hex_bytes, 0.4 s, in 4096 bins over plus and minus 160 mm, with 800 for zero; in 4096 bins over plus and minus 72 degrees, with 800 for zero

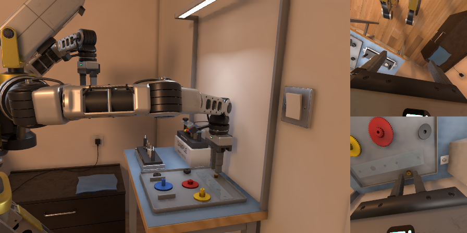R 150 326 830, 0 100 0, -28 0 96, 25. L -340 104 1020, 0 100 0, -60 0 80, 110. Base. Camera 1168, 1 18 98, 100 -3 0

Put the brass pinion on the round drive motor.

8017FD91B800800800C62800800800800800800000800800800
